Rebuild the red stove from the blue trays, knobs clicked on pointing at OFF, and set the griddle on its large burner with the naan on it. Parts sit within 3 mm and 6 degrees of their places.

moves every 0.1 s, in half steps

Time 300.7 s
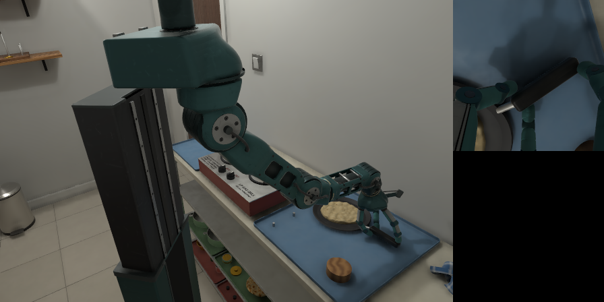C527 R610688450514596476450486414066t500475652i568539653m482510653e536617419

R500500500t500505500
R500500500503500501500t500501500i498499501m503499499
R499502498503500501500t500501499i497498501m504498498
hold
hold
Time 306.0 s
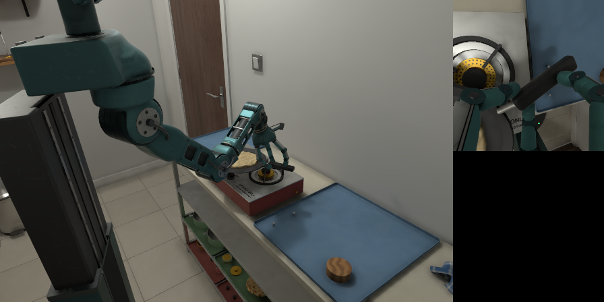C527 R531649510529594482493483402044t500478652i545526654m485509652e476615452

R504500503t498526486m524471476 B537499556
Rt498526486m524471476 B545500570
Rt498526486m524471476 B549501575
R497498504t498526486m525471476 B549502578
Rt498526486m525471476 B546502575
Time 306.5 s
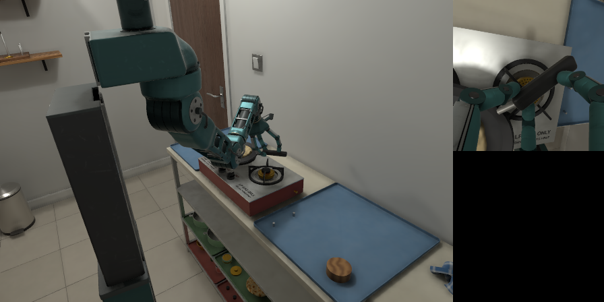C527 R526649540532594488516483403044t500478652i545526654m485509652e486615469

Rt498525487m525471476 B539502564
Rt498525486m524471476 B529501549
R496494496t498526486m525471476 B517500532
Rt498526486m525471475
R496492493t498525487m525471476
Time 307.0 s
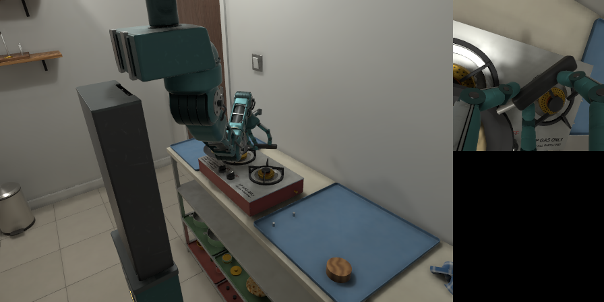C527 R519650553533594492528482405044t500478652i545526654m485509652e488615481

Rt498525487m524471476
Rt498526486m525471476
Rt498526486m525471476
Rt498526486m524471476
Rt498526486m524472476
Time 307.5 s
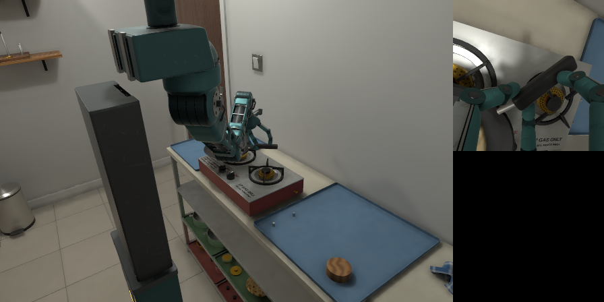C527 R520650553533594492527483405044t500478652i545526654m485509652e488615480

Rt498526486m524471476
Rt498526486m525471476
Rt498526486m525471476
Rt498526486m524472476
R507498505t498525487m524472477
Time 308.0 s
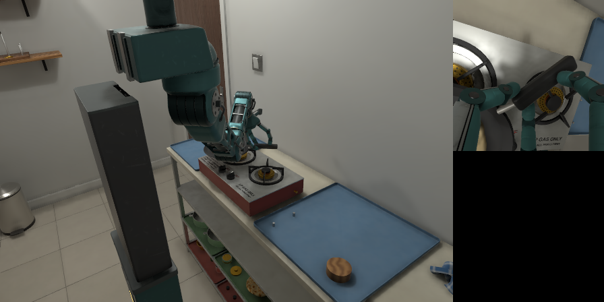C527 R520649552534594492527483405044t500478652i545526654m485509652e488615480

R513496513t498526486m524471476
R526494525501504502500t498526486m525471476
R537494538t498526486m525471476
R545494545498504501500t498525487m524471476
R545496545498504501500t498525487m524471477
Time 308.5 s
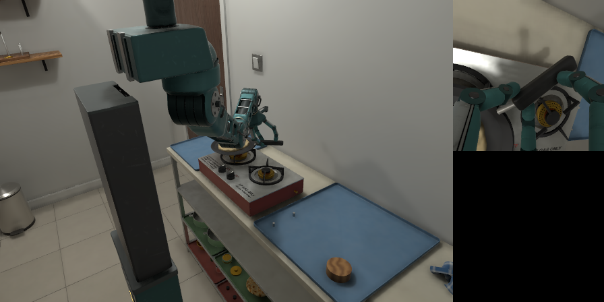C527 R529649561535593490524480405044t500478652i545526654m485509652e492606487

R535494534t498526486m525471476
R521494521504502503500t498525487m526471475
R509494509t498526486m525471476
Rt498526486m525471476
Rt498525487m524472477
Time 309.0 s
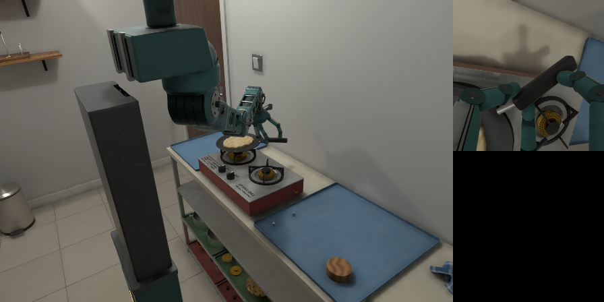C527 R533649565535593490523481404044t500478652i545526654m485509652e495597492

Rt498525487m524472477
Rt498526486m525471476
Rt498526486m525471476
Rt498526486m525471476
R498494496t498525487m524472477
Rt498525487m524472477
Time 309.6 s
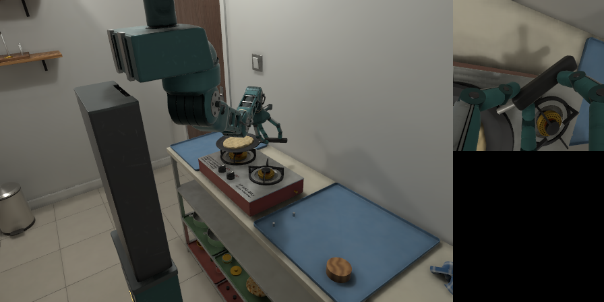C527 R533649565535593490523481404044t500478652i545526654m485509652e495598492

Rt498526486m525471476
Rt498526486m525471476
Rt498526486m524472476
Rt498525487m524472477
R497498499500500504500t498525487m524472477
R497504499t498526486m525471476
R497510499t498526486m525471476
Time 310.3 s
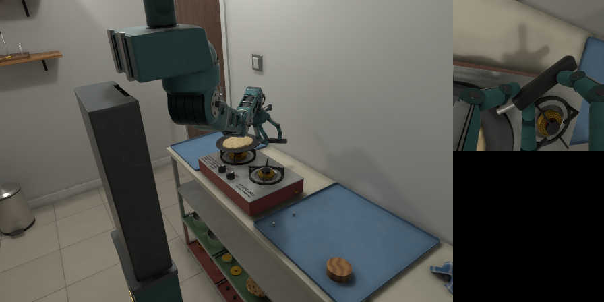C527 R533650565535593489523481405044t500478652i545526654m485509652e495597492

R497512499501500506500t498525486m525471476
R496514500t498525487m524472477
R498512501t498526486m524472476
R497514499t498525487m525471476
R500510500t498526486m525471476
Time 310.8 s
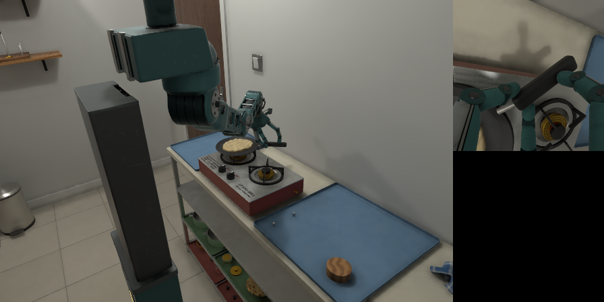C527 R532655565534593489523481405044t500478652i545526654m485509652e495597492

R499508498t498525486m525472476
R500502500t498526486m524472476
Rt498525487m524472477
Rt498525487m524472477
Rt498525487m524472477
Rt498526486m524472476
R499500498500500500500t499515493i499500500m515483488
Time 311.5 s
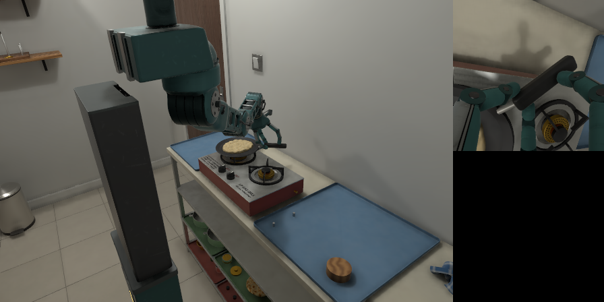C527 R532656566534594489523481405044t500478652i545526654m485509652e495597492

Rt500501499m502498499
R499500498t500499500i501501500m499500500
Rt500499500i502501500m499501500
R499500498t500499500i503502500m499501500
R499498498t500498500i503502500m498501500
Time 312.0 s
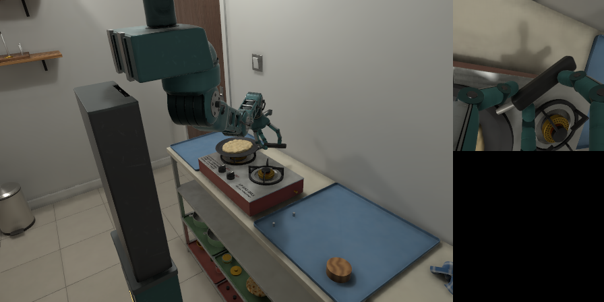C527 R532656565534594490523481405049t500475653i546527654m482510653e495597492

Rt500488499i508504499m490506499
R500498500t500479499i512507499m481511499
Rt500478500i515509499m477513500
Rt500481500i516509499m478513500
Rt500483501i516509499m481511500
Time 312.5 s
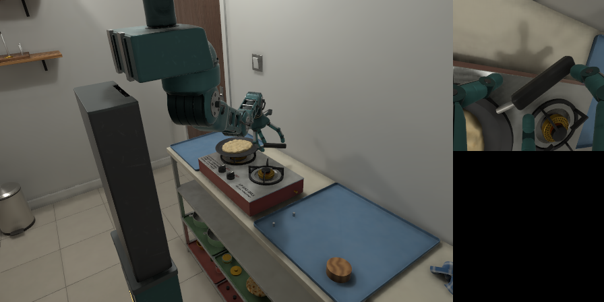C527 R532655565534594489523481405096t500451652i563536653m460523653e495597492

Rt500483500i516509495m483510499
Rt500483500i515509492m484509500
R500500500t500482500i515509489m484509500
Rt500481499i517510488m484509499
Rt500484498m485509497
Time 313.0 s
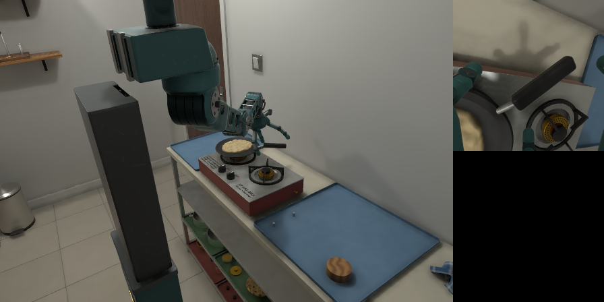C527 R532655565534594489523481405148t500422653i587550643m434538653e495597492

Rt500484495m485509494
Rt500483491m485509491
Rt500482488m484509489
Rt500485487m485509489
Rt500492492m490506493
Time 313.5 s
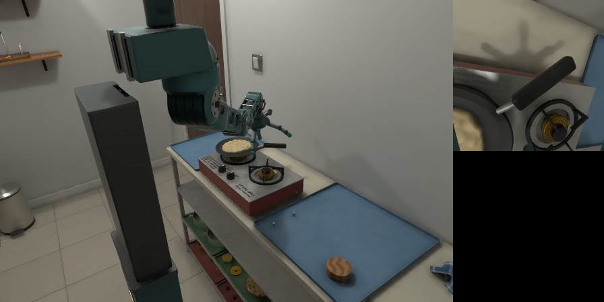C527 R532655565534594489523481405148t500395639i594554638m410552641e495597492

Rt500497496
R500496500
R500488500
R496474502
R490456503502502504500
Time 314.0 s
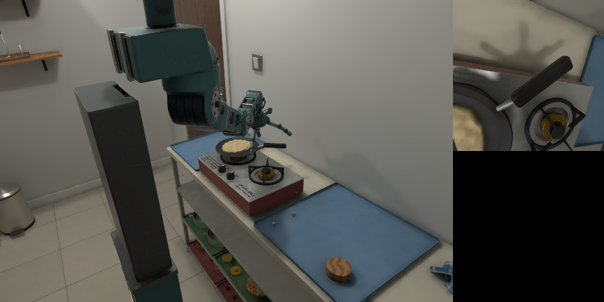C527 R532653566534594490523481405148t500392636i594554638m405555637e495597492

R471444505503502510500
R445444510505504515500
R421450517506506521500
R407460520508506525500
R402462522509506527500
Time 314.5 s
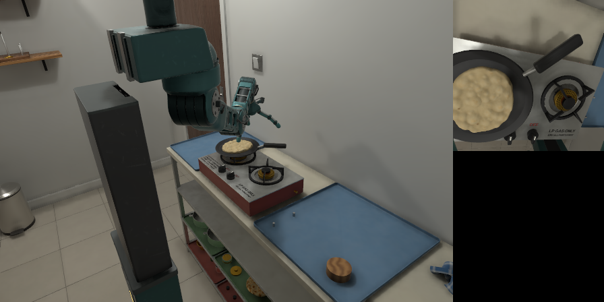C527 R516640569519598494521490403148t500392635i594554638m405555637e492596494

R403466521509506527500
R418468519510506524500
R443478511506504517500
R465488506503502510500
hold
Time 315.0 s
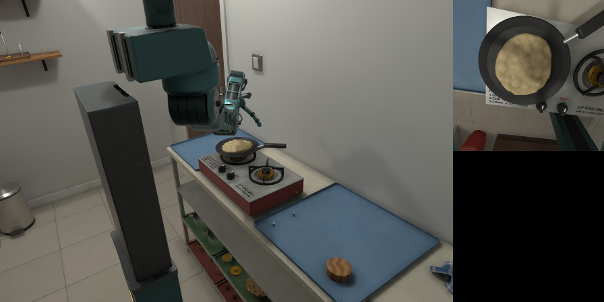C527 R497633573501600499518499402148t500392635i594554638m405555637e487597495

R498500501501502502500
hold
hold
R500502500t500506506i495497503m505497503
R500504500t500512510i490494507m510494507
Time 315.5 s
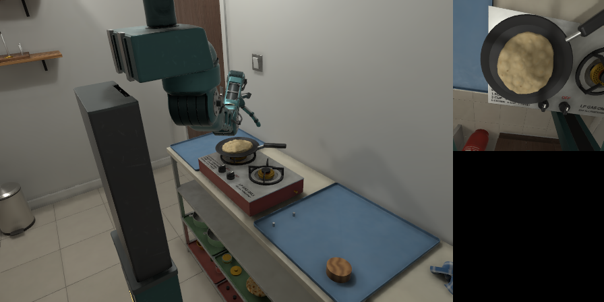C527 R496633573500600500518500402148t500393637i593554638m406554638e487597495

R500510500t500513510i489494508m510494507
R500514500t500512508i491495507m509495507
R500518500t500510506i491495507m509495506
R500518500t500509505i489493507m511493508
R500518500t500507504i488493505m511493506
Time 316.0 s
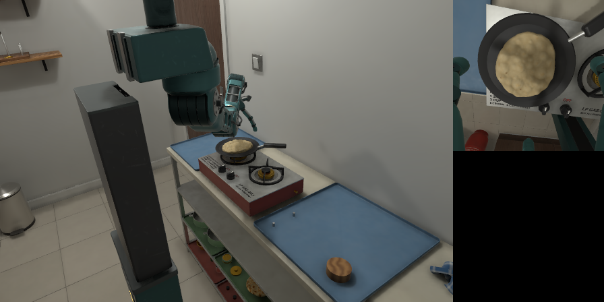C527 R496637573500600500518500402148t500412650i578545650m421546649e486598494

R500518500t500507502i489494503m510494504
R500518500t500506501m504498501
R500518500t500506500m504498500
R500518500t500496499i497498501m503498501
R498518501t500496500m505497501
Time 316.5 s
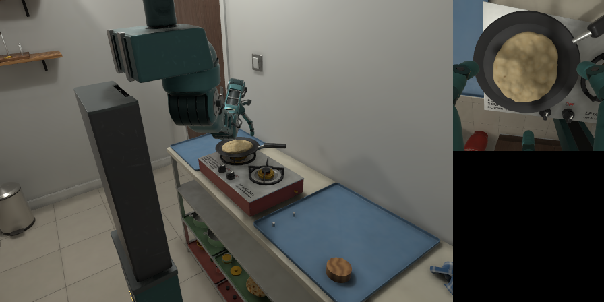C527 R496642573500600500518500402141t500420652i567539653m431540652e486599493

R498518501t500502500i501500500m501499500
R500518500t500504501i499499500m501499500
R500518500t500503500i501501499m499501499
R501518502t500502500i498499500m502499500
R500518500i502501500m499500500
